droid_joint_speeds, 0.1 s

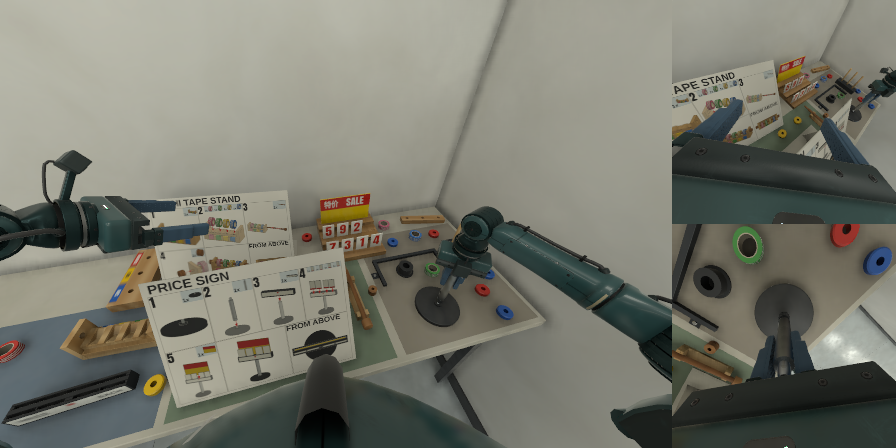R joints 42 52 -49 93 63 -91 -122, 464 -328 928, 0 0 -100, -46 -89 0, 21. L joints 3 59 14 128 -99 60 -8, 458 272 1179, 70 -54 -48, -61 -79 0, 110. Torso joints 507. Base. Camera 115 -4 1444, 76 -3 -65, -4 -100 0

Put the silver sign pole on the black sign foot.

[0.00, 0.00, 0.00, -0.05, 0.00, 0.02, -0.04, 1.00, 0.02, 0.00, -0.03, 0.00, -0.01, -0.01, 0.01, 0.00, 0.001, 0.000, 0.000, 0.00]
